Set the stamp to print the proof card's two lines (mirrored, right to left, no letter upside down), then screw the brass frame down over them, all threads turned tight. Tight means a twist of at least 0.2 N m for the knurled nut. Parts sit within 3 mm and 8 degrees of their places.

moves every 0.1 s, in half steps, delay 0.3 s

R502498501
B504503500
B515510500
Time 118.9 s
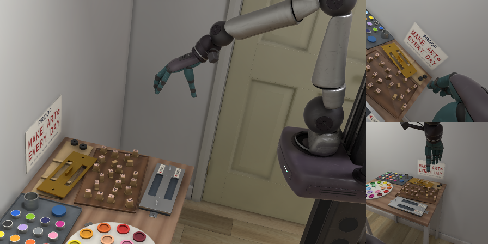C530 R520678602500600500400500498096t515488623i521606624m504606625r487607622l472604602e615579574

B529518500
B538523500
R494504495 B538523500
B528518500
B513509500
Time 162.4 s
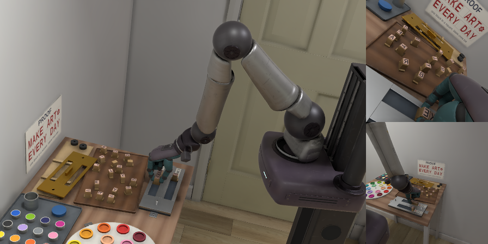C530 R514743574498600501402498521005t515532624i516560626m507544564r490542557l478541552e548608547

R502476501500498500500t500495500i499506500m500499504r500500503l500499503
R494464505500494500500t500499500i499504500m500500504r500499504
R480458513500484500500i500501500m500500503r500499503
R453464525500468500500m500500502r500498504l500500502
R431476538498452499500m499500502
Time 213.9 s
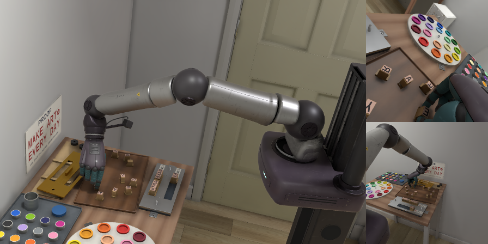C530 R468743561499600500515500401004t515534625i515561625m507544571r490540563l479539556e528647554

R596464523500586500500m500500497r500501498l500501498
R618482527500604500500
R631492530498616499500
R637498532498622499500t501508498m500500498r499502499l500501499
R640500531498622499500
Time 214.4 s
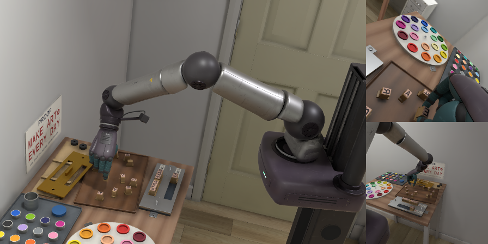C530 R475735562499600500491500400004t515534625i515561625m507544567r491540559l479540554e534629549

R641502533500622497500
R640502531500622497500e559444462
R635504531500618497500e549464447
R625508528501608498500e535486434
R600520524501586498500e513512437
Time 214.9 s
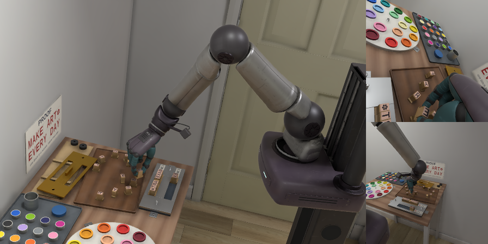C530 R500733568499600500421499438004t515534625i515561625m507544564r490542557l478541552e548608545

R571532519501562498500e490534444
R540536513
R520534507500516500500
R506524502
hold
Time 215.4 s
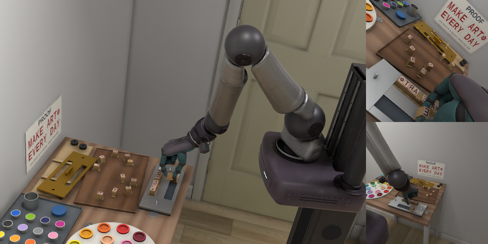C530 R524735573500600500400500509004t515534625i515561625m507544564r490542557l478541552e554606534

hold
R502500501
hold
hold
R502500504501502498500
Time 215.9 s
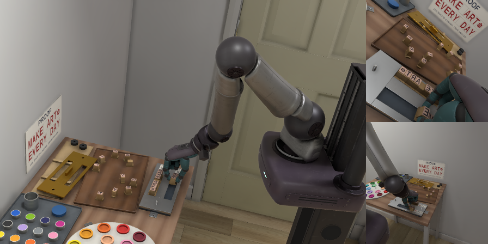C530 R528740574500600500402500519004t515534625i515561625m507544564r490542557l478541552e550612531

R504502505
R504506505
R504508505
R504510505
R502508504
R502506504
R503504502
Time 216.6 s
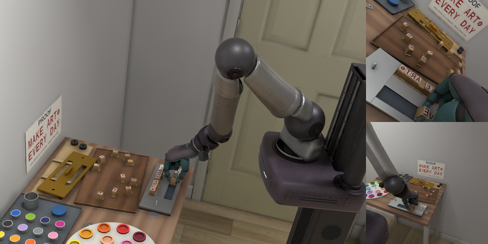C530 R528741574501600500402501520004t515534625i515561625m507544564r490542557l478541552e549613531

hold
hold
R502500501
hold
hold
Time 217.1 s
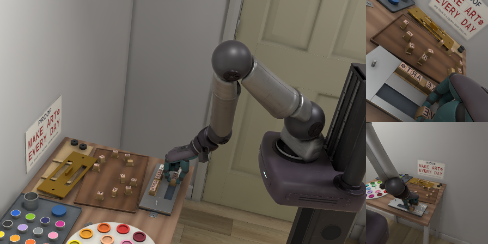C530 R528743575501600500402501520004t515534625i515561625m507544564r490542557l478541552e547614531

R502498501t500504499i500496499
Rt500501500i500500501
R502496501t500498500i500502500
R502494501t500496500i500504500
R502488501t500496500
R500478500t500496500i500502500m500500502r500499501l500499501
R490466497500496500500m500500504r500500502l501498503
R473458489500488500500r501497504l501498503
R439464474500474500500m500498505r500499506l501499505
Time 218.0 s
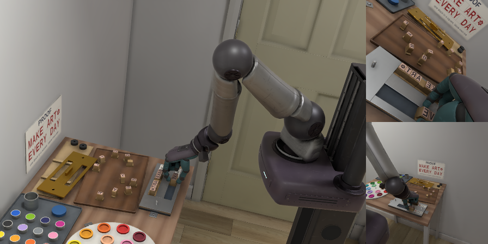C530 R528742575501600500402501520009t515531625i515565626m507544564r490542557l478541552e548613531

R406474455500460500500m499498504e521470519
R374488441499448502500m499499504r500501503l500500503e500490523
R360496436499442502500r500500502l500500502e482506529
R369506440499444502500m500501502
R391512452499452502500
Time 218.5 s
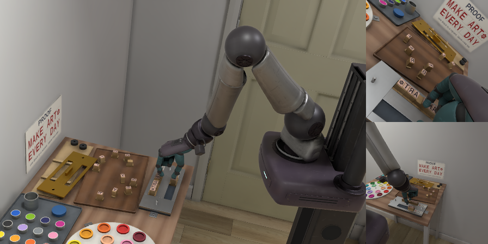C530 R520736571501600500400501509012t515528625i515566626m507542570r490540563l479539557e554605534

R429514468499468502500m500501502r500500501
R459512481499482502500
R483508492
hold
hold
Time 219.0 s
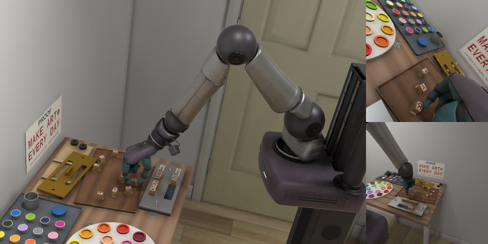C530 R495737560500600500404500473012t515528625i515566626m506543573r490540566l479539559e550608540

hold
R502510501
R500518500502500501500
R500526500
R500526500
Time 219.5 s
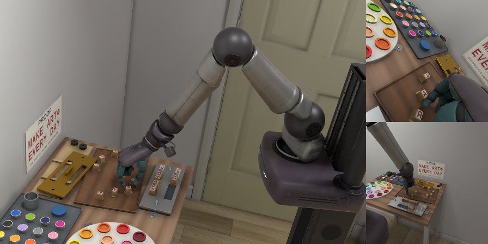C530 R493738558500600500405500470012t515528625i515566626m506543574r490540566l479539559e548609540

R502520501
R502514501t500506500i500495500
R502508501
Rt500506500i500494500
Rt500506500i500494500
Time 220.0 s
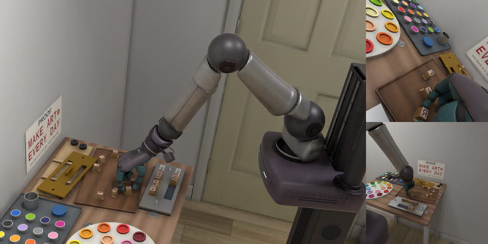C530 R493743558500600501405500470012t515528625i515566626m506543574r490540566l479539559e545613539

Rt501504498i501495498r500500499
Rt501508497i501492497m500500497r500500497l500500498
R503498502l501500497
R503484502t501509498i501492498m500500497r500500497
R508470503500502500500m500500497r500500497l501501497
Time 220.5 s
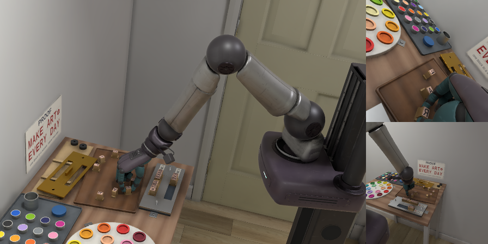C530 R493744558499600501405500470005t514533625i515561626m506543574r490540566l479539559e545614539

R527452511500510500500
R553442520500522500500m500500497r500500497l500500498e551444496
R591450532498538499500m500500497l500500498e557446481
R624466545498552499500e554460466
R642486551498558499500m500500497r500501498l500501499
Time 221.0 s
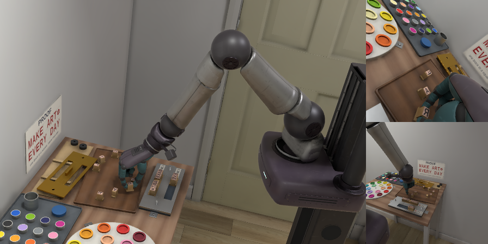C530 R495739559500600501404500473004t515533625i515561626m506544569r490540561l479540555e547611539

R639500551500558500500
R614518542500546500500
R581532532500534500500m500501499r499501499l500501499
R545536520
R523534510
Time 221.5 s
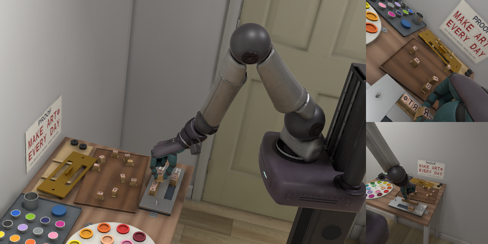C530 R519734567500600500400500508004t515533625i515561626m506544565r490541558l479541553e557603533

R509522504
hold
hold
hold
hold
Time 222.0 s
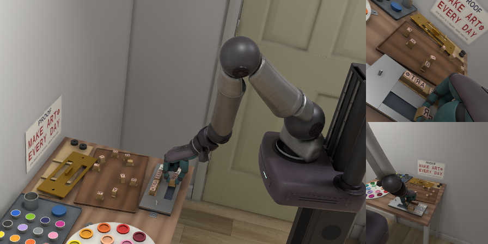C530 R527740571500600500402500519005t515533625i515561626m507545565r490542557l478542552e552611529

R502502501503504502500
R502504504504508505500
R504506505
R504508505
R502510504
R502510504
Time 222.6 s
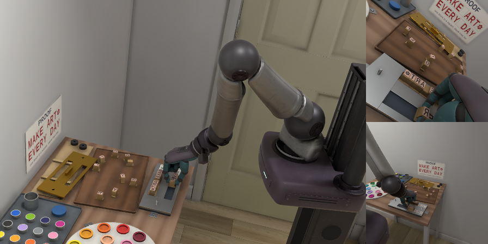C530 R527741571499600501402498521005t515533625i515561626m507545565r490542557l478542552e551612527

hold
R502504501
R502502501
hold
hold
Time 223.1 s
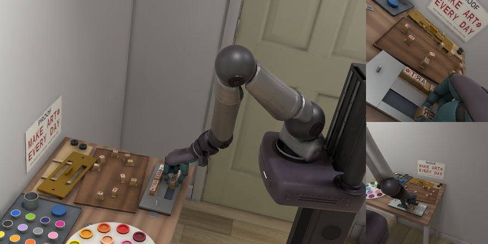C530 R527743571498600502403498522005t515533625i515561626m507545564r490542557l478542552e549615526

R502500501t500506498i501493498
R502498501t500502499i500498499
R502496501t500499500i500501500
R502494501t500497500i499503500
R502486501t500495500i499505500e512490494
R500476503t501495500i500505500m500500502r500499504l500500502e521478496
R493466502500508500500t501498500i500502500m500497505l500498505e536460500
R478458503500518500500m500498505l500499504e547448501
R449464504500540500500m500500503r500500502
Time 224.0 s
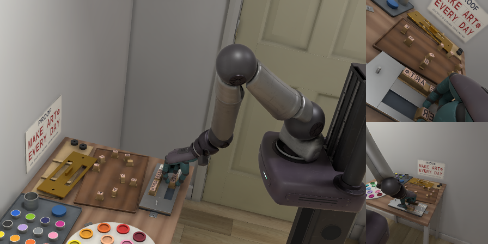C530 R527742571498600501403497522011t514529625i515565626m507545565r490542557l478542552e550615526

R419474504500562500500m500500502r500500502l500500502
R394486504498582499500m500500502
R378494502498594499500m500500502r500500502
R372498500496600499500m500500502r500500502l501500501
R371502497496600499500m500500502r500500502
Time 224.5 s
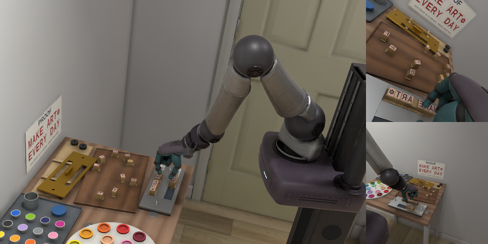C530 R520735572498600502408498539012t515528625i515566626m507543570r490541562l478540557e558607524

R385508495497590500500e470616427
R407514497499572502500m499501502r500499501l500499501e464608455
R440516499500548500500e469578478
R468514503500528500500m500501501
R488510503l501500500
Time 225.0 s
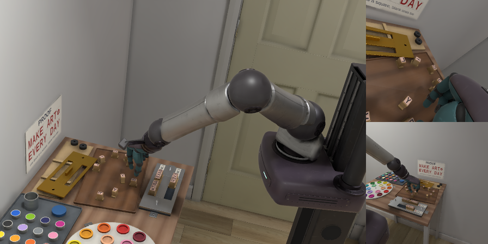C530 R493736572500600500457500590012t515528624i515566626m507543573r490541565l478540559e558622507

hold
hold
hold
hold
R502508504
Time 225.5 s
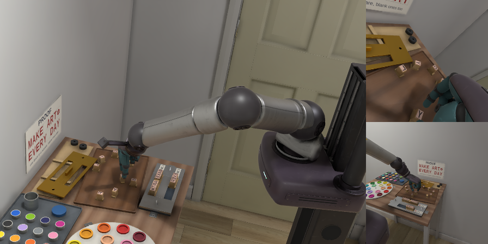C530 R487738572500600500473500596012t515528625i515566626m507544574r490540566l479539559e553632505

R502516504
R499524504
R500524503
R500520503
R502514501t500505500i500494500
R502508501
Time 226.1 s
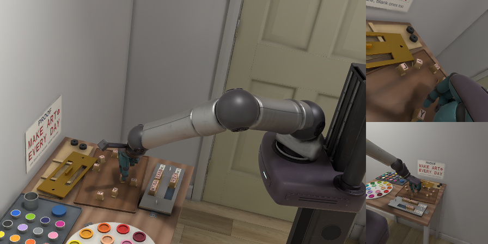C530 R487740573500600500473500596012t515528625i515566626m507544574r490540566l479539559e552634505

Rt500505500i501493500
R502502501t500505500i501495500
Rt500504499i501495499
Rt501507498i501492497m500500497r500500497l500500498
R503498502
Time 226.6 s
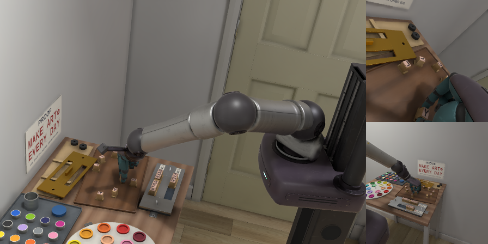C530 R487743573500600500473500596006t515531625i516561626m507544574r490540566l479539559e551636505

R503484502t501510497i501490497m500500497r500500497l501500497
R504468501500498500500m500500497r500500497
R513450500500490500500m500500497l501501498
R528442499500478500500m500500497r500500497l500500498
R561450496500454500500
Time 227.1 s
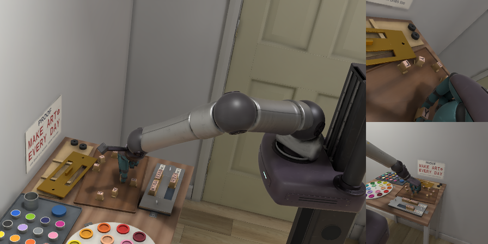C530 R487743573500600500473500596005t515532625i516559626m507544571r490540563l479539557e551636505

R593466493500428500500m500500497r500501498l500501498
R625484488500404500500
R642494485500390500500
R645500482500386500500m500500498r500501499l500501499e509400620
R634504479499392502500
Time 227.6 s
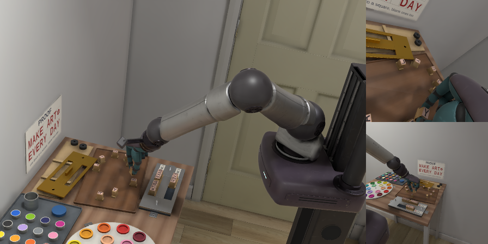C530 R494734572500600500453500588005t515532624i516559626m507544567r490540559l479540554e558621507

R607518479497414500500
R576532483497440500500
R544538491497466500500
R521536499
R509524502
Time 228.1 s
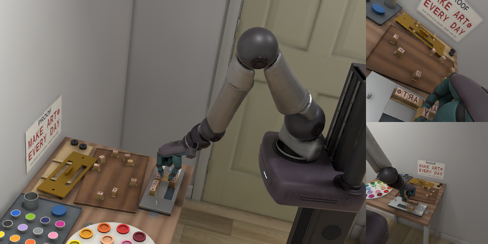C530 R523735568500600501404500529005t515532624i516559626m507544564r490541558l478541552e560603527

hold
hold
hold
R499500504500502503500
R500502507501502506500
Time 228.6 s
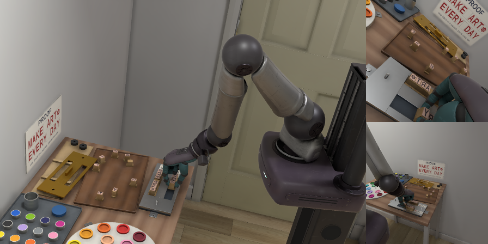C530 R527740567500600500402500519005t515532624i516559626m507544564r490541558l478541552e553609529

R500506507
R502510507502500504500
R502510504
R502508504
R502506504
R502504504
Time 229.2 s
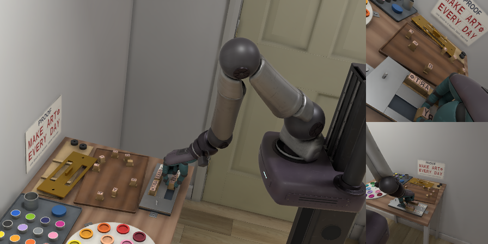C530 R526741568498600501402498520005t515532624i516559626m507544564r490541558l478541552e551612528

hold
R502502501
hold
hold
R502500501t501507498i501493498r500501499
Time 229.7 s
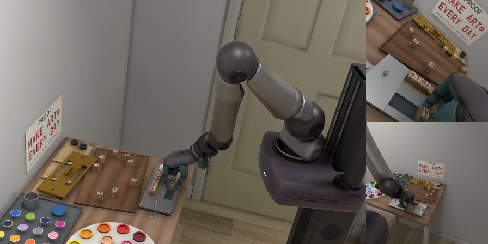C530 R526743568497600501402497520005t515532625i516559626m507544564r490541558l478541552e550614527

R502498501t500502500i500498500r500501500
Rt500499500i500501500r500499500
R502494501t500497500i500503500r500499500
R502486501t500495500i499505500
R500476503i499507499m500499504r500500502l500499502
R498464506t500499499i500504499m500500504r500501504l501497503
R491458511500498500500t500501500m500500503r500499506l501498504
R471464525498492499500m500500502l501499503e520458540
